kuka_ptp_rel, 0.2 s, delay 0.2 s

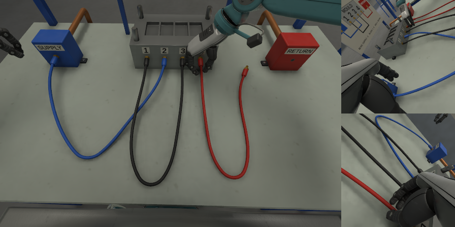R joints 107 29 -102 82 114 -58 -45, 553 -86 55, 5 -14 -99, 0 99 -14, 12, tips 17 33 124, 24 59 126, 6 60 125. L joints 40 69 5 101 98 -96 -31, 450 420 165, 0 0 -100, -65 76 0, 96, tips 15 12 123, 21 -104 125, 4 -107 125. Torso joints 231. Base. Head 1 59. Camera 168 1 419, 52 1 -86, 2 -100 0

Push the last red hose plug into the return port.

R: PTP_REL {A1 0.71, A2 -0.24, A3 -1.00, A4 -0.08, A5 0.88, A6 0.49, A7 -0.24}
R: GRIP(21.1)
R: SET_thumb({thumb_x 1.1, thumb_y -1.9, thumb_z -0.1})
R: SET_index({index_x 0.2, index_y 2.1, index_z -0.5})
R: SET_middle({middle_x -0.4, middle_y 2.9, middle_z -0.2})
L: PTP_REL {A1 -0.23, A2 -0.03, A3 0.12, A4 -0.05, A5 -0.03, A6 0.05, A7 -0.12}
